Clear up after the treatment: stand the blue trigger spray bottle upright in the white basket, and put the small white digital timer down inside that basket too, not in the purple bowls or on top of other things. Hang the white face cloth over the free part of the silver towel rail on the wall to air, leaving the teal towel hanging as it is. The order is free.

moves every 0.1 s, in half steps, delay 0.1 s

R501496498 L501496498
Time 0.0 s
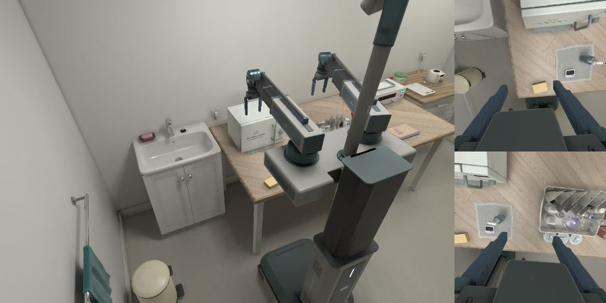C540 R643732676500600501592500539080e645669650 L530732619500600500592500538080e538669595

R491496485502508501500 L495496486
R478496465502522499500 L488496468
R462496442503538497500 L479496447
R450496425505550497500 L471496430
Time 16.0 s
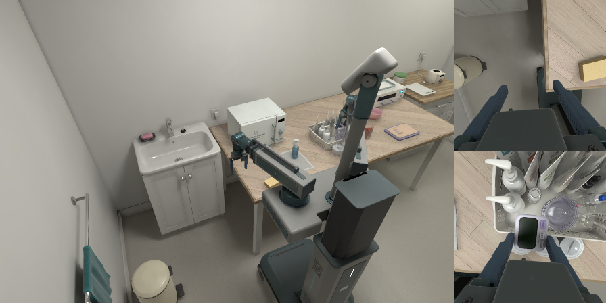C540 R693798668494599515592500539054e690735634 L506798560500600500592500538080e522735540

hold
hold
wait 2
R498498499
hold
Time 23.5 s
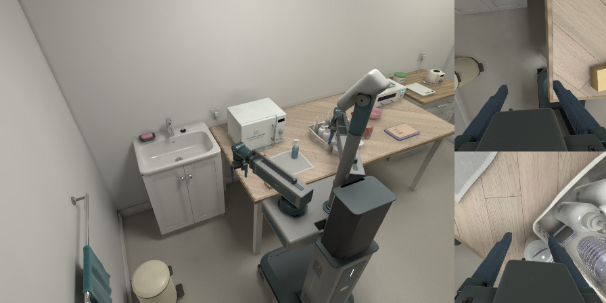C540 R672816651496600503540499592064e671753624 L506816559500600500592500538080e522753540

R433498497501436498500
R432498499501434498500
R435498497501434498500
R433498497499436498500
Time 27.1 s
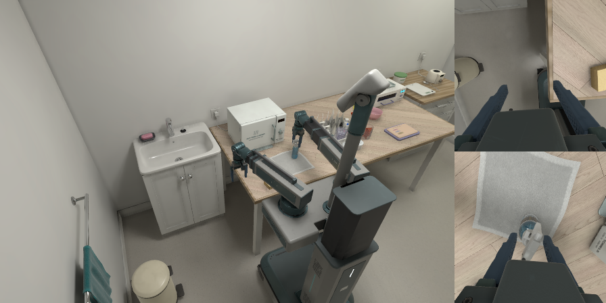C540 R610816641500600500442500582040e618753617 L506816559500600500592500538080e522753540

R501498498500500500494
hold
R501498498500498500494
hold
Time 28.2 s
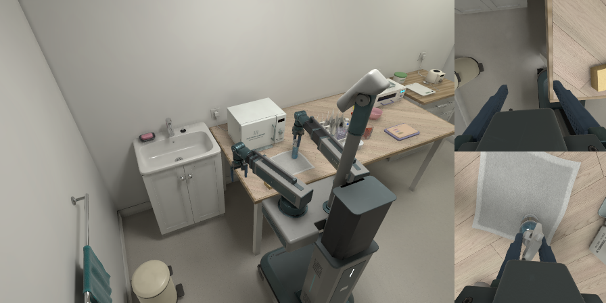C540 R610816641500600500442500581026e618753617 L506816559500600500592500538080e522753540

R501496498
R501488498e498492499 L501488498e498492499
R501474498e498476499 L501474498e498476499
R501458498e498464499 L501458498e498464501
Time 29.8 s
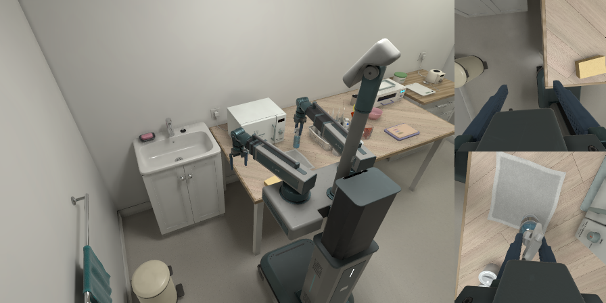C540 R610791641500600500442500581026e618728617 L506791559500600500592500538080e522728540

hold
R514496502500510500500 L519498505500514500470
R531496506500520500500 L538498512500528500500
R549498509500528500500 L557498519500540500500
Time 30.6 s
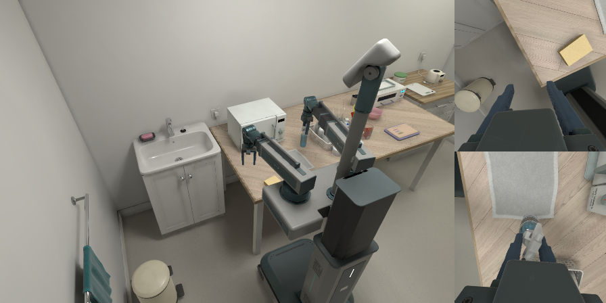C540 R625791645500600500470500595026e629728620 L523791567499600500600501494051e534728544

R563496513501538498500 L574498526501554498500
R561496512501540498500 L573498528501554498500
R561498510502540501500 L573498528502554499500
R563498511502538501500 L574498526502554499500
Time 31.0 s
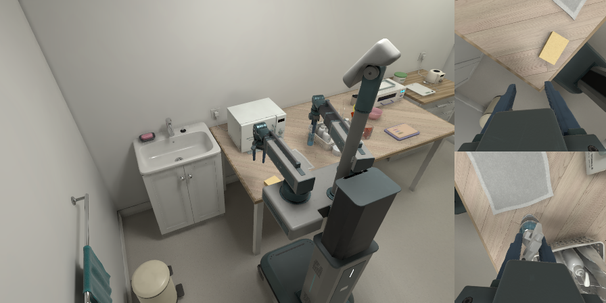C540 R638791648500600500500500600026e640728623 L539791573500600500589500454050e547728549

R563496513500538500500 L574498526500556500500
R560496514501538498500 L573498528500554500500
R561498512501538498500 L573498528501554498500
R559496512500538500500 L571498527501554498500
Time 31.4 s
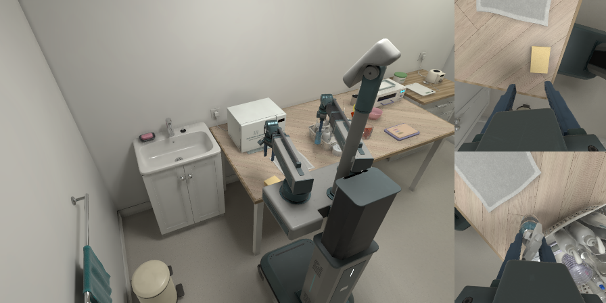C540 R652791651500600500529500596026e651728625 L556791580499600500562500422050e559728554

R559496513500538500500 L573498528501556498500
R556496517501534498500 L573498528501556498500
R553498518501530498500 L572498525501554498500
R548496521500526500500 L572498525500554500500
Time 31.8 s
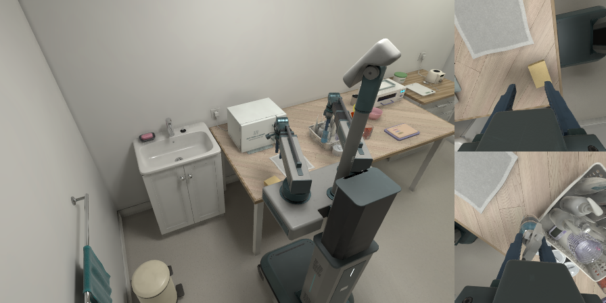C540 R665791655500600500554500584026e662728629 L572791586500600500524500403050e571728560

R543496524500524500500 L574498526500554500500
R539496525500524500500 L573498528501554498500
R538496522500522500500 L568498526501552498500
R531496516500516500500 L555498519501542498500
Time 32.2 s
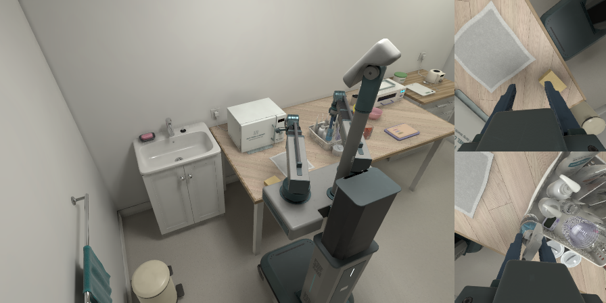C540 R675791661500600500569500573026e671728635 L588791593500600500483500402050e584728567

R520496511501512498500 L538498512501528498500
R509496505 L517498505501514498500
hold
hold
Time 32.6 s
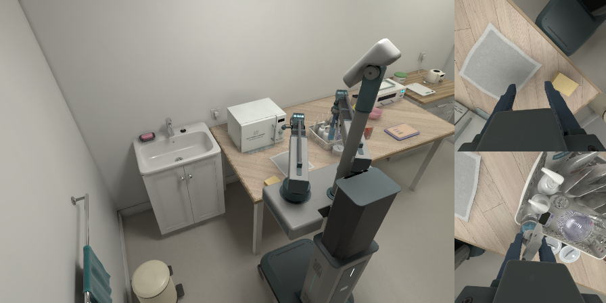C540 R679791663500600500574500567026e675728638 L595791596500600500465500406050e591728571

hold
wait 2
R492496500
R485496502
R487496501
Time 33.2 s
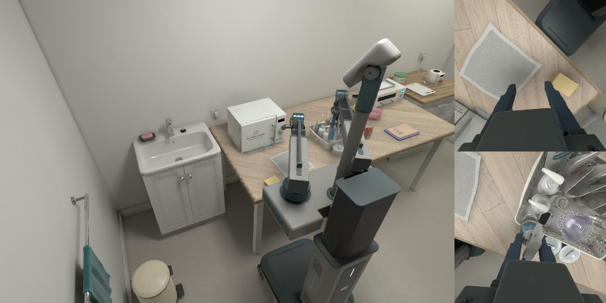C540 R678791664500600500574500568026e674728638 L595791596500600500465500406050e591728571

hold
hold
hold
hold
R499500498 L501502498
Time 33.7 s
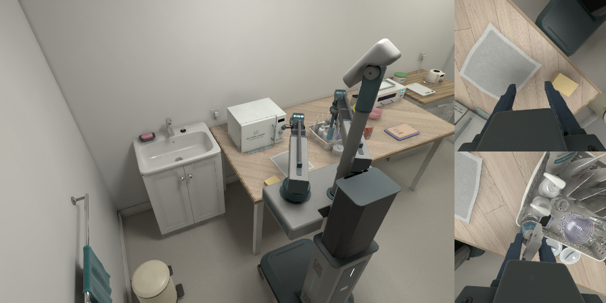C540 R677791664500600500574500568026e673728639 L595791596500600500465500406050e591728571

R499512498e502516501 L501514498e502516499
R501526498e502530501 L499528498e502530499
R501540498e502540501 L499542498e501540498
R499550498e502544501 L499552498e501544498
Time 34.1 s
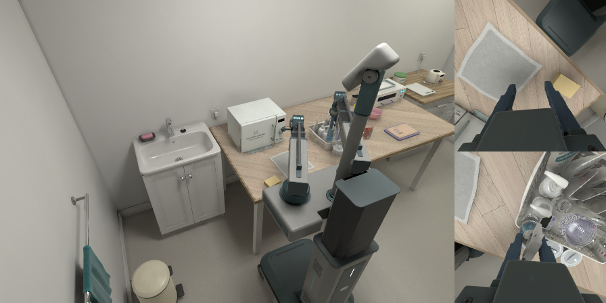C540 R677796664500600500574500568026e673732639 L595796596500600500465500406050e591732571

R499552498e502544501 L499554498e501544498
R499552498e502544501 L499554498e501544498
R499552498e502542501 L499554498e501542498
R499552498e502544501 L499554498e502544499
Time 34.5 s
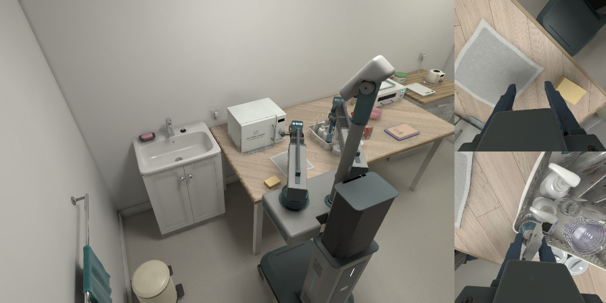C540 R677806664500600500574500568026e673742639 L595806596500600500465500406050e591742571

R499552498e502544501 L501554498e502544499
R499546498e502544501 L501548496e502544499
R499532498e502536501 L499534496e501536498
L499514498
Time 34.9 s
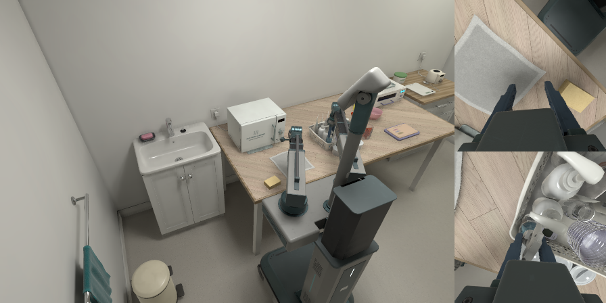C540 R677816664500600500574500568026e673752639 L595816596500600500465500406050e591752571

hold
R500496500499500502500
hold
hold
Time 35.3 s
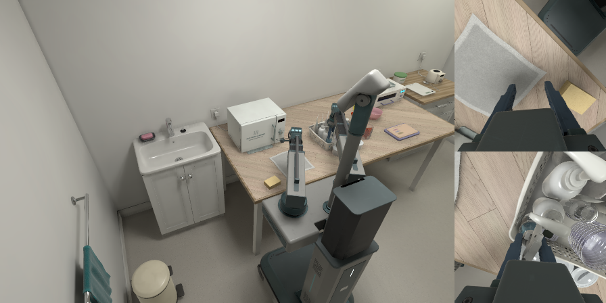C540 R677817664500600500574500568026e673754639 L595817596500600500465500406050e591754571

R499498498500500500530
hold
hold
R499498498500500500500
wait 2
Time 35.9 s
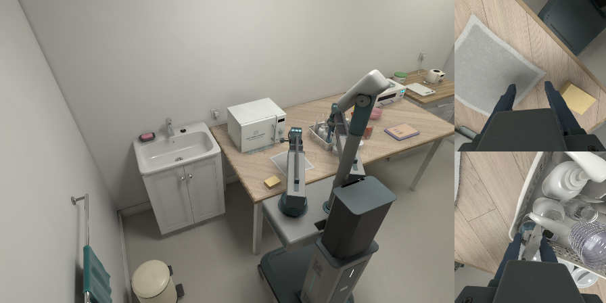C540 R677817664500600500574500567037e673754639 L595817596500600500465500406050e591754571

hold
R501496498
R503496497
R512496485
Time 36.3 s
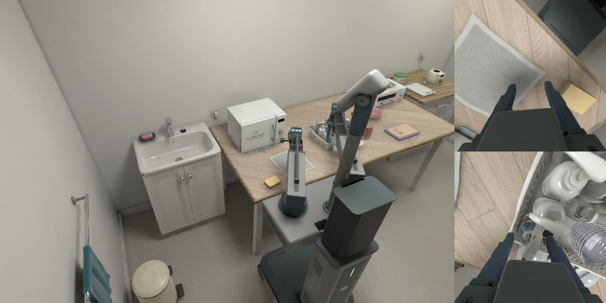C540 R677817664500600500574500567056e673754639 L595817596500600500465500406050e591754571

R523496469 L497498497
R537496454 L494496498
R546496442500502500500 L494498498500498500500
R552496429500506500500 L496498499
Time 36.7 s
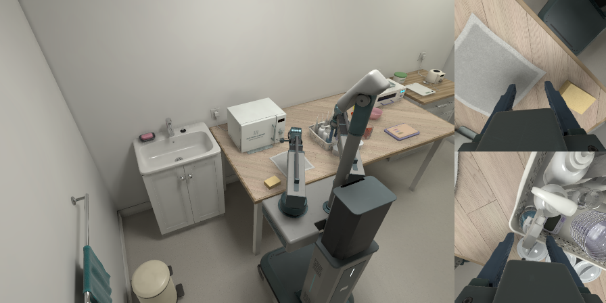C540 R682817658500600500574500567056e677754633 L594817596500600500465500406050e590754571

R555496419500510500500 L496498499502498501500
R557496412500514500500 L494498498502498501500
R558496406500518500500 L494498498500498500500
R558496406500518500500 L496498499500498500500
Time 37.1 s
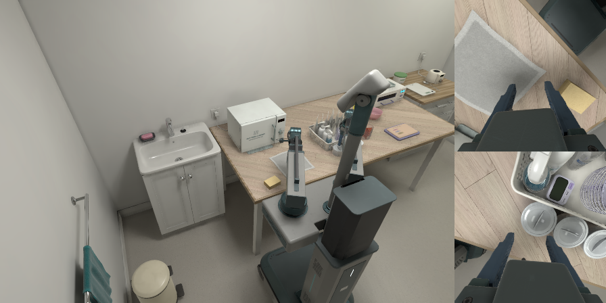C540 R694817642499600500579501562056e687754617 L593817596500600500467500406050e590754570

R560496406501518498500 L496498499500498500500
R560496406499518498500 L494498498500498500500
R558496406498518499500 L494498498500498500500
R561498404500516500500 L494498498500498500500
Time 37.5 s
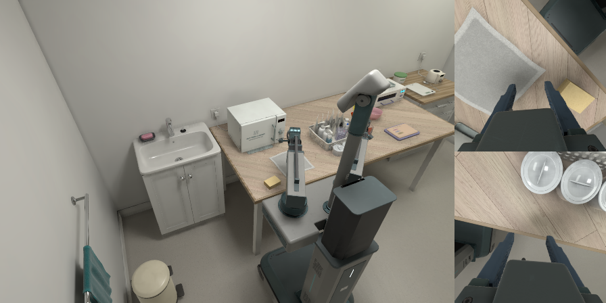C540 R708817621499600500586500550056e697754598 L592817596500600500468500405050e589754571

R557498410501516498500 L496498499500498500500
R541498430499514498500 L496498499500498500500
R527498453498508499500
R514496477
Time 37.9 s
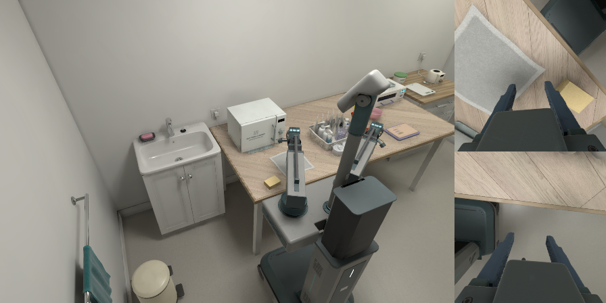C540 R720817603499600500592500540056e705754582 L592817596500600500470500405050e588754571

R504496493
hold
hold
hold
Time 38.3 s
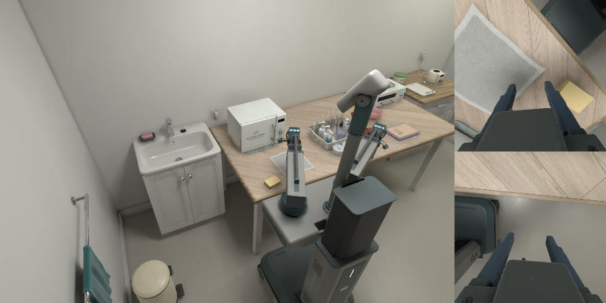C540 R722817600499600500592501539056e707754579 L592817596500600500470500405050e588754571

hold
L496498499
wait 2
L499498498
R499502498 L499502498
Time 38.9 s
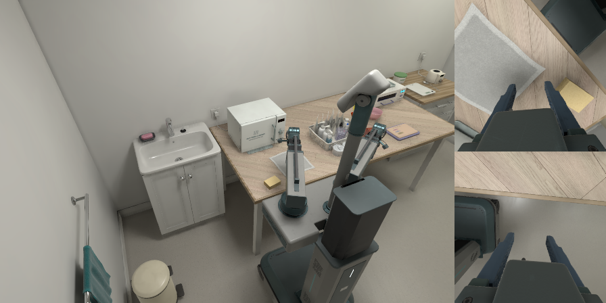C540 R722817600499600500592501539056e707754580 L591817596500600500470500405050e588754571

R499512498e499516498 L499514498e501516498
R499528498e499530498 L499528498e500530500
R498542499e499540498 L498542499e500540500
R500552500e498544499 L500552500e500544500
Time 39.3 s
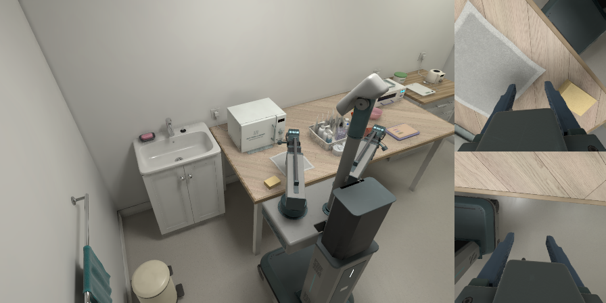C540 R722821600499600500592501539056e707757579 L591821596500600500470500405050e588757571

R501554498e499544498 L500556500e500544500
R499554498e499544498 L499554498e501544498
R499554498e499544498 L499554498e501544498
R498554499e498542499 L499554498e501542498
